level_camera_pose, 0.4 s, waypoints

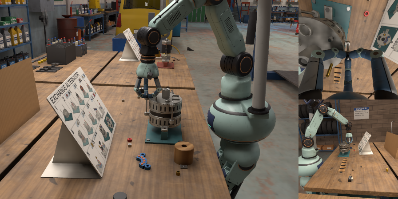R 0 384 1148, -1 100 -1, -92 -1 40, 9, tips 0 -14 132, 11 5 133, -10 5 133. Base. Camera 536, 1 32 95, 100 -3 0
R500596537499600499408499540009t500500500i500500500m500500500 B500500500

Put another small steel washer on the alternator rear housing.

R500596537499600499408500540030t500493500i510507501m490506500
